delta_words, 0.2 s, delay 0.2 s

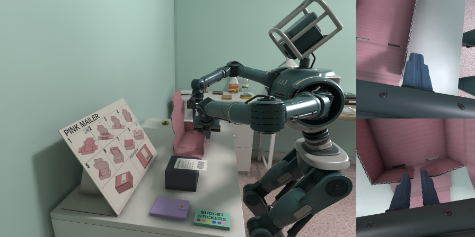R 103 411 1237, -3 100 -9, -98 -1 19, 18. L 133 390 961, 13 80 59, 98 0 -21, 0. Base. Camera 483, 0 30 95, 100 1 0

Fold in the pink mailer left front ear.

R left 1 down 6 away 1 tipaway 0 open 1 L left 11 down 40 near 12 tipaway 5 tipright 1
